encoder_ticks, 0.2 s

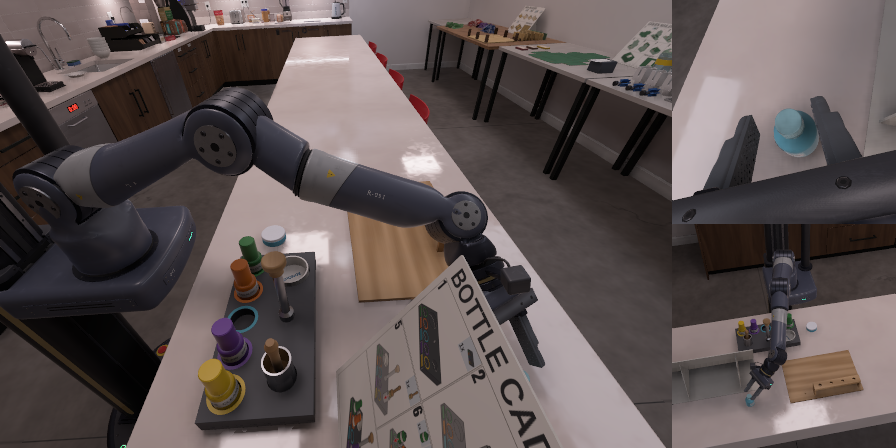R joints 14 77 29 -48 51 74, 777 -307 81, 32 -67 -67, -90 -43 0, 45. Torso joints 565. Base. Camera 527 -490 508, 2 77 -63, 100 -6 -4
2205,2924,2373,1506,2627,2894,45,565,0,0,2048

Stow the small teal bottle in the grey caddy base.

2209,2934,2371,1501,2617,2898,45,565,0,0,2048
